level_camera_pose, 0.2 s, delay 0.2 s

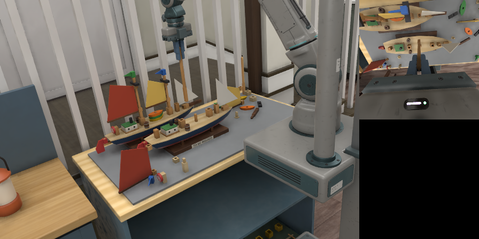R -44 347 1339, 0 100 1, 84 -1 55, 8. Base. Camera 703, -6 42 91, 99 13 0
R489587585500600501584499555008 B500500500

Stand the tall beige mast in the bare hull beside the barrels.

R483590568500600500584500555000
